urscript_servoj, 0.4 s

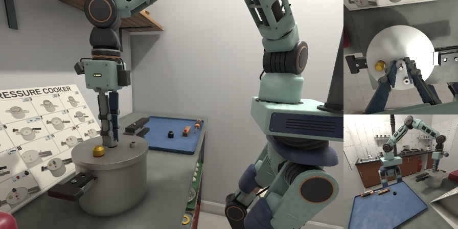R joints -52 45 -25 83 21 57 13, 494 339 962, 0 0 -100, 16 -99 0, 24. Torso joints 400. Base. Camera 235 719 1124, 25 -94 -23, -97 -26 2
servoj([-0.9123, 0.7864, -0.4345, 1.4446, 0.3616, 0.9874, 0.2346])
rq_move(211)
set_torso([0.400])
set_base([0.000, 0.000, 0.0000])

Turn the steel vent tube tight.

rq_move(183)
